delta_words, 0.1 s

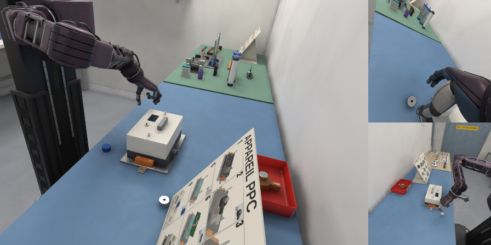R -102 403 822, 0 100 0, 90 0 43, 51, tips 12 7 105, 20 71 105, 5 71 105, -8 34 55, -18 33 50. Base. Camera 1358, 6 50 86, 99 -11 0

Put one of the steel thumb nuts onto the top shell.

R left 1 down 34 tipaway 0 open 1t500500500i500500500m500500500r500500500l500500500 B500500500
